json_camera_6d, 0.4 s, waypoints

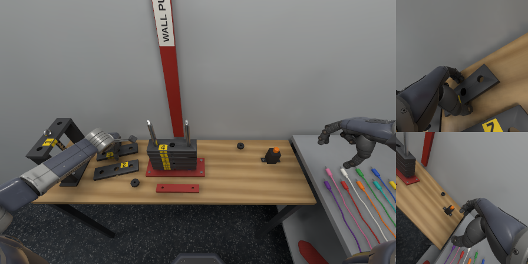R 365 52 447, -1 67 74, -26 -72 65, 63, tips 15 8 124, 24 86 126, 7 86 126, -10 40 66, -22 39 59. L -376 86 787, -16 68 72, 26 73 -63, 68, tips 14 -5 125, 24 -88 126, 6 -88 126, -10 -40 66, -22 -39 60. Base. Head 0 48. Camera 1416, 0 -67 -74
{"right": {"position": [0.365, 0.052, 0.447], "rotation": [-0.966, 0.186, -0.179, -0.258, -0.716, 0.649], "gripper": 0.063, "thumb": [0.015, 0.008, 0.124], "index": [0.024, 0.086, 0.126], "middle": [0.007, 0.086, 0.126], "ring": [-0.010, 0.040, 0.066], "little": [-0.022, 0.039, 0.059]}, "left": {"position": [-0.376, 0.086, 0.787], "rotation": [0.954, -0.086, 0.289, 0.257, 0.731, -0.632], "gripper": 0.068, "thumb": [0.014, -0.005, 0.125], "index": [0.024, -0.088, 0.126], "middle": [0.006, -0.088, 0.126], "ring": [-0.010, -0.040, 0.066], "little": [-0.022, -0.039, 0.060]}, "base": [0.000, 0.000, 0.000], "head": [0.000, 0.832]}

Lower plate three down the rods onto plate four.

{"right": {"position": [0.365, 0.052, 0.447], "rotation": [-0.966, 0.186, -0.179, -0.258, -0.716, 0.649], "gripper": 0.063, "thumb": [0.015, 0.007, 0.124], "index": [0.024, 0.086, 0.126], "middle": [0.007, 0.086, 0.126], "ring": [-0.010, 0.040, 0.066], "little": [-0.021, 0.039, 0.059]}, "left": {"position": [-0.376, 0.087, 0.788], "rotation": [0.953, -0.086, 0.289, 0.258, 0.730, -0.632], "gripper": 0.046, "thumb": [0.015, -0.016, 0.125], "index": [0.024, -0.077, 0.126], "middle": [0.006, -0.075, 0.125], "ring": [-0.010, -0.040, 0.066], "little": [-0.021, -0.039, 0.060]}, "base": [0.000, 0.000, 0.000], "head": [0.002, 0.832]}
